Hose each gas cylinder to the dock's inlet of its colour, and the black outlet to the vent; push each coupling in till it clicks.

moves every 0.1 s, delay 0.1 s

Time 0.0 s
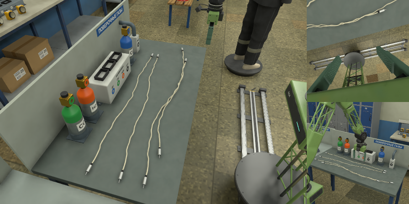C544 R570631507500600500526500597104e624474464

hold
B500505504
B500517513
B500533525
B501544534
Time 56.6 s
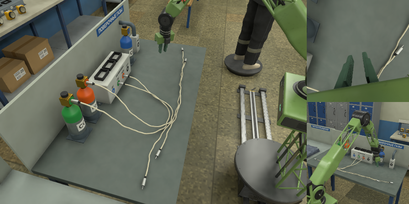C544 R513679552492599515588500547025e581526507

R535509542500514500500
R535509542501514499500
R536509542501514499500
R535510542500514500500
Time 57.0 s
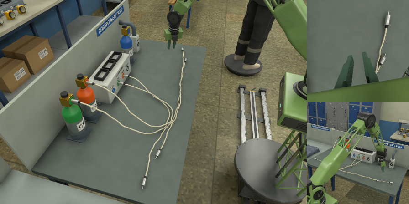C544 R530683573496599517597500525025e589528523

R535510542500514500500
R533509540501513500500
R530507536501512500500
R523505527500509500500
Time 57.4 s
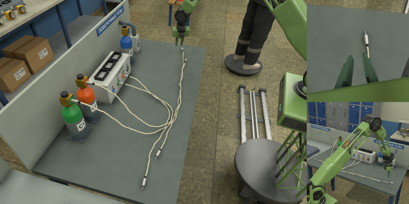C544 R543687589499598517600500507025e594530533

R515504518500506500500
R509503510500504500500
R505501506
hold
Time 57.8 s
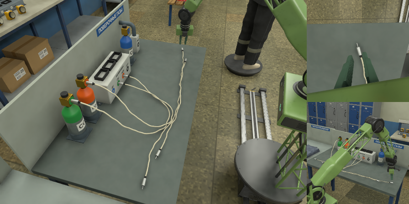C544 R549688596500599517600500499025e598532539

hold
R500500500
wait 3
R501507500
R501515500500499500500
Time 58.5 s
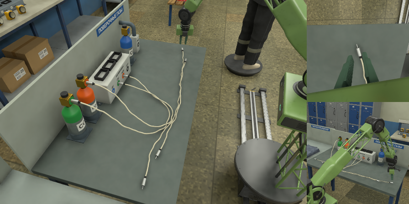C544 R549689596500599517600500499025e598532540

R501523500500498499500
R501525499500498500500
R500522499
R500516500500499500500
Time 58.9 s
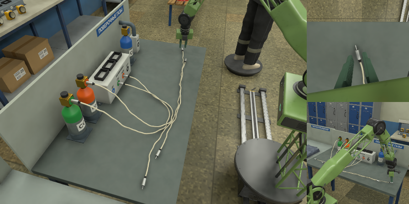C544 R550697596500599517600500501025e595537542

R500509500
R500506500
hold
R500501500
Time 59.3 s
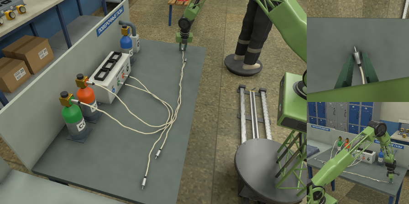C544 R550702596500599517600500502025e593540544

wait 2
R500501500500500500490
R500501500500500500490
R500501500500500500477
hold
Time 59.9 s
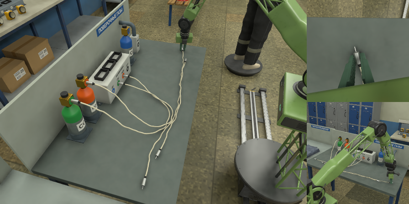C544 R550702596500599517600500502015e593541544

hold
hold
hold
hold
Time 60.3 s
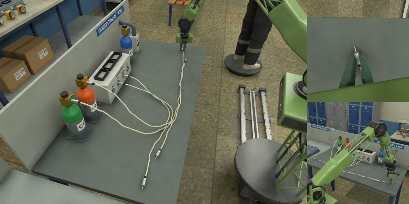C544 R550702596500599517600500502013e593541544

hold
hold
R500491500
R499481499
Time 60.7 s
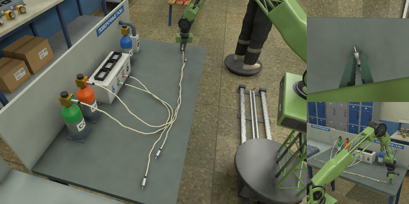C544 R550701596500599517600500502013e593540544

R492469495500496500500
R484464489500491500500
R475467482500487500500
R468474478500483500500
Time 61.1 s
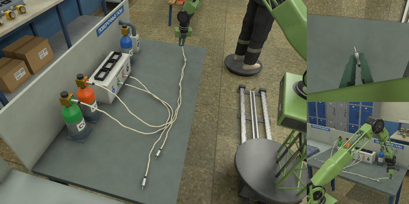C544 R543687591497598517599500513013e595531536

R465478477500481500500
R465477476500481500500
R466477476500482500500
R465479476500482500500
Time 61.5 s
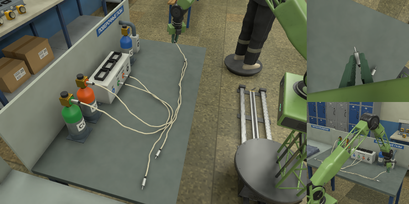C544 R528677581493598516591499540013e592527526

R465479476500481500500
R465478475499481500500
R465478476499481500500
R466478476500481501500
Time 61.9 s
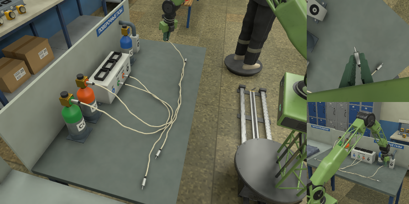C544 R515669572490599514579499562013e590525519

R466478475500482501500
R465478475500482500500
R466479476500481500500
R466479476500481500500
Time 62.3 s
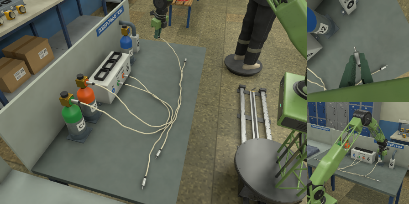C544 R500660561486599510558499581013e587523511

R466477476499482500500
R464479476499482500500
R462484482500485501500
R461489489500488501500
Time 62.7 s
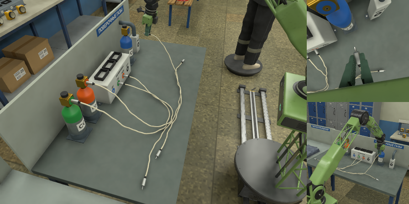C544 R485650551484599506534500594013e582524505

R468495497500493500500
R478498502500497500500
R487500502
R493500502
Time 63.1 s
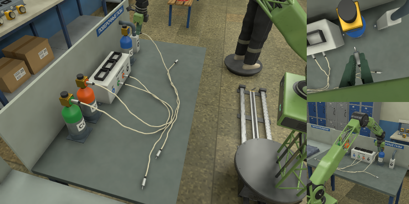C544 R472648549484599504525500597013e575531504

hold
hold
hold
hold
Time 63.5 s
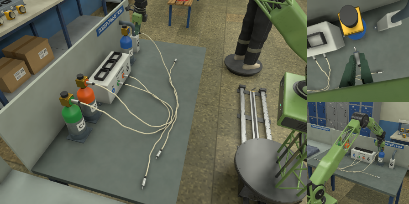C544 R472648550483599504526500597013e575531504

hold
R494500505
R489501509
R487502509
R488500506
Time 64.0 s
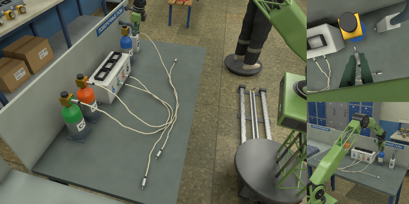C544 R470649552484599504526500597013e573533505

R489499504
R490501503500500501500
R491500502
R492500502501500502500
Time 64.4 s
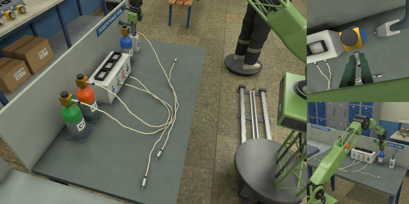C544 R465649554483598504526500597013e570538507

R492500502
R492500502
R491500502
R490500503
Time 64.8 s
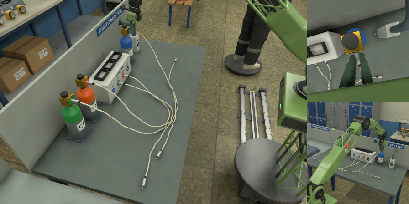C544 R463649554483598505526500597013e569539507

R490500503501500503500
R490500502
hold
hold
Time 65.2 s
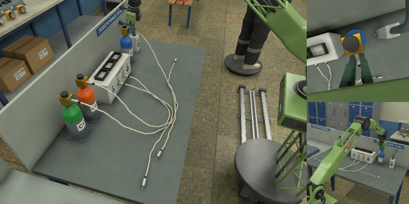C544 R463649554483598505526500597013e569539507

R490501503
R491500502
R495500501500500501500
R500500500500500500500
R501500499
hold
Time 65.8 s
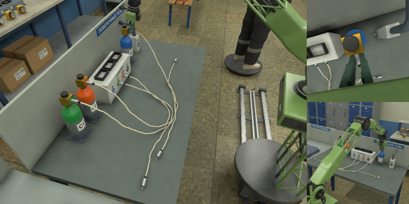C544 R463649554483598505526500597013e569539507

hold
R501500499499500500512
hold
hold
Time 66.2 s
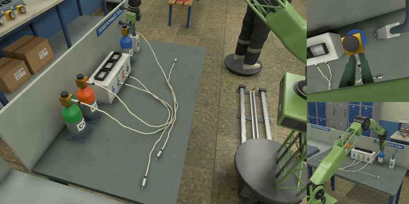C544 R463649554483598504526500597024e569539507

hold
hold
hold
R501491500
R502480499
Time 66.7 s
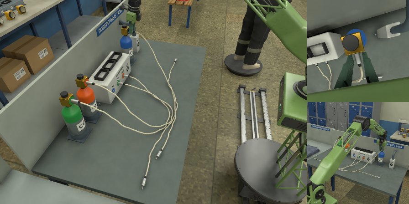C544 R463647554483598504526500597025e570538507

R504464499
R506458499500501500500
R514470500500508500500
R522489501501515500500
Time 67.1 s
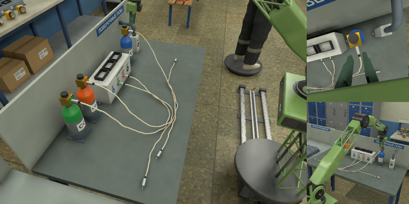C544 R466633554483598505530500595025e575531504

R527504502501518500500
R528510503500519501500
R528514503500519501500
R528514503500519500500
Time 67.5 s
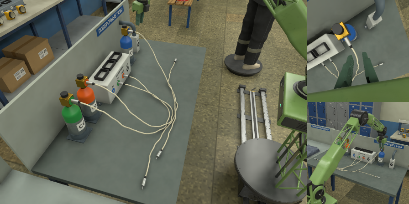C544 R477636555484598510553500585025e581525503

R528514502501520500500
R529515503501520500500
R529517503500519500500
R529521503500519500500
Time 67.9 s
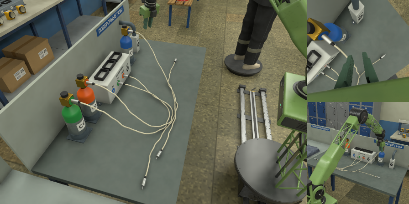C544 R489642556487598515575500566025e585520502

R528526502501519500500
R528528501501519500500
R529529502501520500500
R529531503501520500500
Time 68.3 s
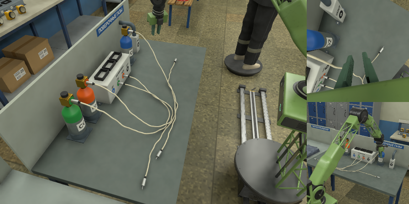C544 R501653557491598519591500542025e587519503

R529531502501519500500
R529531502501519500500
R529530502501520500500
R529530502501520500500
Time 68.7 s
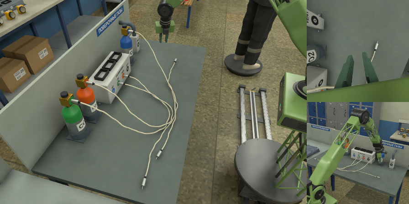C544 R514667558497597522599500514025e586521506

R529530502501519500500
R529530501500519500500
R527529501500518500500
R525526502501517499500
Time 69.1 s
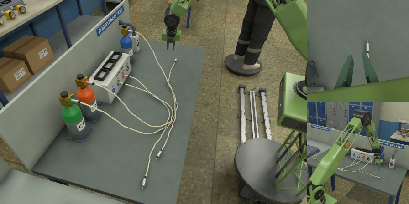C544 R527680559503597523599500485025e585524510

R520520501501513499500
R513514500500509500500
R508508500500505500500
R504504500500503500500
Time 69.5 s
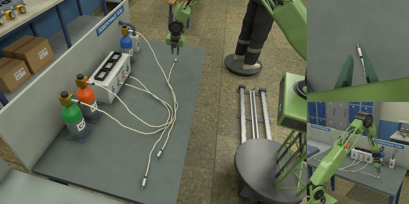C544 R534688559508597523594500467025e583528514

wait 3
R500500500
hold
hold
R500507500500499500500
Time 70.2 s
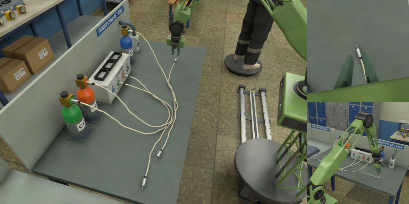C544 R535688559508597523594500466025e583529514

R500515500500498500500
R500523500500497500500
R500526500500497500500
R500523500
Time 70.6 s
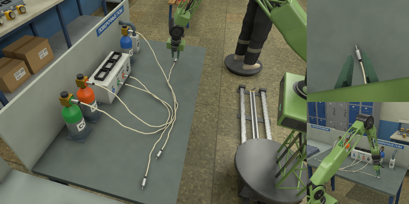C544 R535695559507597523595500469025e580532516

R500516500500499500500
R501508499
R500505500
R500502500
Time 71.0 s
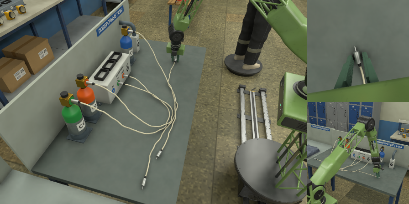C544 R535702559507597523596500470025e576538518

R500501500
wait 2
R500501500500500500490
R500501500500500500490
R500501500500500500476
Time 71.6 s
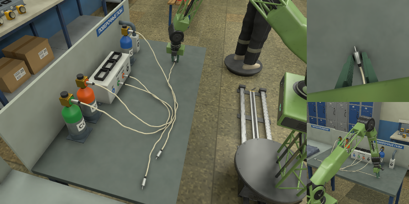C544 R535702559507597523596500470019e576538518

hold
hold
hold
hold
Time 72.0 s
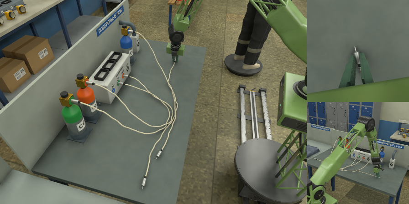C544 R535702559507597523596500470013e576538518

hold
hold
hold
R500491500
